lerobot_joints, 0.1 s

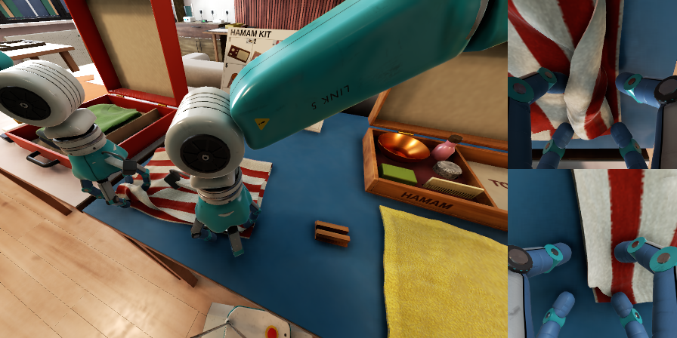R joints 81 -1 -103 82 -103 62 -17, 294 77 16, 0 1 -100, 52 -86 -1, 52, tips 0 -32 123, 33 0 123, 0 34 122, -32 0 122. L joints 62 67 -99 113 -114 54 -83, 348 326 20, 0 0 -100, -87 -50 0, 54, tips 0 34 123, 33 0 123, 0 -33 123, -33 0 123. Torso joints 487. Base. Head 8 45. Camera 157 12 323, 70 10 -71, 14 -99 0
{"right_j1.pos": 80.7, "right_j2.pos": -0.7, "right_j3.pos": -103.1, "right_j4.pos": 82.4, "right_j5.pos": -102.6, "right_j6.pos": 61.9, "right_j7.pos": -17.3, "right_grip.pos": 42, "right_thumb_x.pos": 0.0, "right_thumb_y.pos": -32.3, "right_thumb_z.pos": 123.0, "right_index_x.pos": 33.0, "right_index_y.pos": 0.0, "right_index_z.pos": 123.1, "right_middle_x.pos": 0.0, "right_middle_y.pos": 33.5, "right_middle_z.pos": 122.4, "right_ring_x.pos": -32.2, "right_ring_y.pos": 0.0, "right_ring_z.pos": 121.6, "left_j1.pos": 61.9, "left_j2.pos": 67.3, "left_j3.pos": -99.2, "left_j4.pos": 112.9, "left_j5.pos": -113.7, "left_j6.pos": 53.7, "left_j7.pos": -83.4, "left_grip.pos": 43, "left_thumb_x.pos": 0.0, "left_thumb_y.pos": 34.4, "left_thumb_z.pos": 123.1, "left_index_x.pos": 33.5, "left_index_y.pos": 0.0, "left_index_z.pos": 122.6, "left_middle_x.pos": 0.0, "left_middle_y.pos": -33.2, "left_middle_z.pos": 122.6, "left_ring_x.pos": -32.9, "left_ring_y.pos": 0.0, "left_ring_z.pos": 123.0, "t1.pos": 487.0, "forward.pos": 0.0, "left.pos": 0.0, "turn_left.pos": 0.0, "pan.pos": 8.0, "tilt.pos": 44.9}

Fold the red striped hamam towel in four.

{"right_j1.pos": 81.0, "right_j2.pos": -0.3, "right_j3.pos": -103.1, "right_j4.pos": 83.6, "right_j5.pos": -102.9, "right_j6.pos": 62.0, "right_j7.pos": -16.3, "right_grip.pos": 40, "right_thumb_x.pos": 0.0, "right_thumb_y.pos": -32.2, "right_thumb_z.pos": 123.5, "right_index_x.pos": 32.0, "right_index_y.pos": 0.0, "right_index_z.pos": 123.1, "right_middle_x.pos": 0.0, "right_middle_y.pos": 31.5, "right_middle_z.pos": 123.4, "right_ring_x.pos": -32.5, "right_ring_y.pos": 0.0, "right_ring_z.pos": 122.3, "left_j1.pos": 63.1, "left_j2.pos": 68.7, "left_j3.pos": -101.4, "left_j4.pos": 114.9, "left_j5.pos": -114.5, "left_j6.pos": 52.7, "left_j7.pos": -82.1, "left_grip.pos": 40, "left_thumb_x.pos": 0.0, "left_thumb_y.pos": 31.6, "left_thumb_z.pos": 123.9, "left_index_x.pos": 31.8, "left_index_y.pos": 0.0, "left_index_z.pos": 123.5, "left_middle_x.pos": 0.0, "left_middle_y.pos": -32.2, "left_middle_z.pos": 122.6, "left_ring_x.pos": -31.7, "left_ring_y.pos": 0.0, "left_ring_z.pos": 123.5, "t1.pos": 484.7, "forward.pos": 0.0, "left.pos": 0.0, "turn_left.pos": 0.0, "pan.pos": 8.0, "tilt.pos": 44.9}
